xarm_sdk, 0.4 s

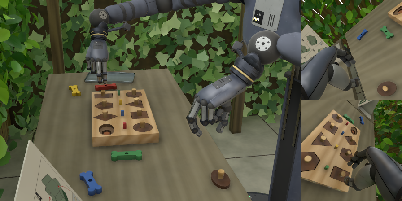R 562 -314 103, 0 1 -100, 37 93 1, 29, tips 14 25 124, 23 69 125, 6 69 125, -10 41 65, -22 39 59. L 486 283 173, 3 1 -100, -98 21 -2, 38, tips 15 -21 124, 24 -74 126, 6 -73 125, -10 -40 66, -21 -39 60. Base. Camera 933 959 594, -37 -84 -40, -92 40 1
right.set_servo_cartesian([562.2, -314.1, 102.7, 179.7, -0.1, 158.0])
right.set_gripper_position(257)
right.move_thumb(14.4, 24.9, 124.3)
right.move_index(23.4, 68.9, 125.4)
right.move_middle(6.3, 69.0, 125.3)
right.move_ring(-9.7, 40.5, 64.7)
right.move_little(-21.6, 38.9, 59.4)
left.set_servo_cartesian([485.9, 282.7, 173.2, -178.6, 0.9, -102.2])
left.set_gripper_position(332)
left.move_thumb(15.3, -21.0, 124.4)
left.move_index(23.6, -73.8, 125.6)
left.move_middle(5.8, -73.3, 125.4)
left.move_ring(-10.1, -40.2, 66.2)
left.move_little(-21.4, -39.2, 59.5)
base.move(0.0, 0.0, 0.0)

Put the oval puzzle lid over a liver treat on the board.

right.set_servo_cartesian([562.3, -314.2, 102.8, 180.1, -0.1, 158.0])
right.set_gripper_position(258)
right.move_thumb(14.5, 24.8, 124.4)
right.move_index(23.4, 69.0, 125.4)
right.move_middle(6.2, 69.1, 125.2)
right.move_ring(-9.7, 40.6, 65.5)
right.move_little(-21.0, 38.8, 59.5)
left.set_servo_cartesian([439.6, 270.2, 100.0, -177.5, 1.2, -106.8])
left.set_gripper_position(123)
left.move_thumb(16.6, -41.2, 118.8)
left.move_index(22.6, -59.3, 122.7)
left.move_middle(6.2, -60.2, 122.1)
left.move_ring(-10.0, -40.2, 64.4)
left.move_little(-20.9, -39.2, 58.3)
base.move(-0.1, 0.0, 0.0)
